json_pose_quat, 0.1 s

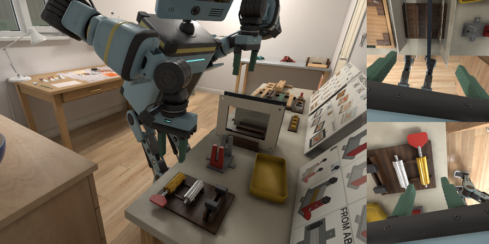R 478 -414 119, -2 0 -100, -95 -30 1, 48. L 433 0 288, 0 0 -100, 0 -100 0, 110. Base. Camera 806 -724 421, -62 66 -42, 72 69 3
{"right": {"position": [0.478, -0.414, 0.119], "rotation": [0.005, 0.806, -0.592, -0.006], "gripper": 0.048}, "left": {"position": [0.433, 0.000, 0.288], "rotation": [0.000, 1.000, 0.001, 0.001], "gripper": 0.110}, "base": [0.000, 0.000, 0.000]}

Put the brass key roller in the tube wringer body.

{"right": {"position": [0.481, -0.416, 0.084], "rotation": [0.004, 0.779, -0.627, -0.002]}}
